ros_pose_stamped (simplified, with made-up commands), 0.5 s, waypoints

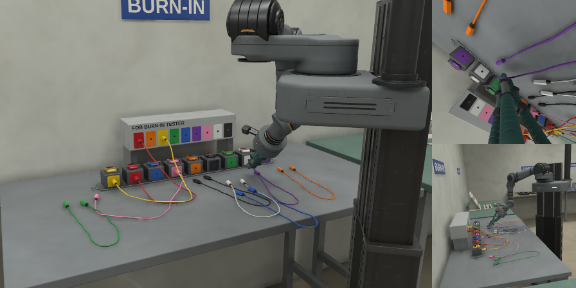R 270 -486 50, 41 -60 -69, -39 57 -72, 8. Base. Camera 113 973 526, 19 -95 -26, -98 -20 0
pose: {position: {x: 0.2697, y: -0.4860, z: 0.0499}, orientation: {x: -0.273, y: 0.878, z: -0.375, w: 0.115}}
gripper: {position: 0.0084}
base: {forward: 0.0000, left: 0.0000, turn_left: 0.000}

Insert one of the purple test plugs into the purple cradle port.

pose: {position: {x: 0.1930, y: -0.5590, z: 0.0582}, orientation: {x: -0.331, y: 0.859, z: -0.364, w: 0.143}}
gripper: {position: 0.0000}
base: {forward: 0.0000, left: 0.0001, turn_left: 0.000}
